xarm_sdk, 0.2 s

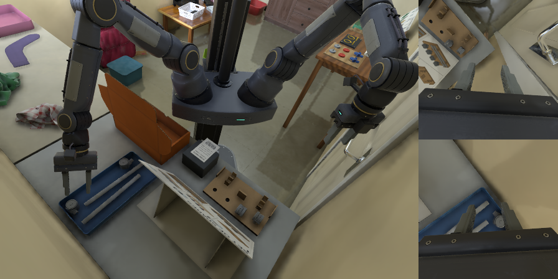R 487 -517 166, 58 -4 -81, 20 -96 20, 46. L 461 249 403, 0 0 -100, 0 100 0, 46. Base. Camera 857 -229 868, -63 16 -76, 9 99 13
right.set_servo_cartesian([487.4, -517.3, 165.8, 166.4, -33.4, 19.6])
right.set_gripper_position(354)
left.set_servo_cartesian([461.4, 249.0, 403.2, -179.9, 0.0, 180.0])
left.set_gripper_position(358)
base.move(0.0, 0.0, 0.0)

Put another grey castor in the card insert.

right.set_servo_cartesian([474.4, -557.7, 116.0, 175.7, -33.9, -1.7])
left.set_servo_cartesian([461.4, 249.0, 403.2, -180.0, 0.0, 180.0])
base.move(0.2, -0.2, 0.0)
